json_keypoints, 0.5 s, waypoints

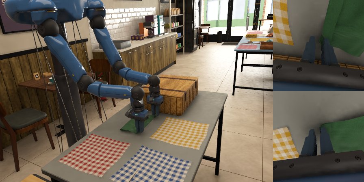R 570 -121 826, -1 0 -100, -100 1 1, 14. L 572 92 830, 1 0 -100, -100 0 -1, 19. Base. Camera 1115 -1030 1451, -49 80 -34, 87 49 -7
{"right": {"points": [570.6, -120.2, 946.1, 586.9, -120.7, 826.0, 552.9, -120.4, 826.2]}, "left": {"points": [571.5, 92.3, 950.3, 552.7, 92.2, 830.2, 591.7, 92.0, 830.5]}, "base": [0.0, 0.0, 0.000]}

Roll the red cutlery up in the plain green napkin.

{"right": {"points": [562.4, -141.4, 986.2, 584.1, -142.0, 866.2, 539.5, -141.6, 866.3]}, "left": {"points": [550.5, 60.5, 987.9, 519.2, 60.4, 867.8, 583.2, 60.2, 868.1]}, "base": [0.0, -0.2, 0.000]}
